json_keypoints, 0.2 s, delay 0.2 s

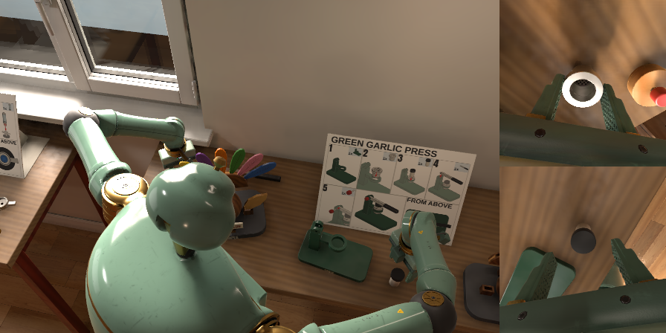R 550 -229 104, 0 -1 -100, -36 -93 0, 70. L 337 501 42, 0 0 -100, -93 36 -1, 46. Base. Camera -146 -422 1350, 40 47 -79, 73 -68 -3
{"right": {"points": [549.4, -228.5, 223.7, 566.2, -187.3, 103.5, 533.9, -271.3, 104.0]}, "left": {"points": [336.3, 501.2, 162.3, 305.7, 512.5, 42.2, 367.8, 488.8, 42.5]}, "base": [0.0, 0.0, 0.000]}

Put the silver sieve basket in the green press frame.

{"right": {"points": [548.6, -228.7, 208.5, 565.4, -187.5, 88.2, 533.0, -271.5, 88.7]}, "left": {"points": [337.2, 499.0, 181.9, 311.1, 508.5, 61.8, 364.2, 488.4, 62.1]}, "base": [0.1, 0.2, 0.000]}
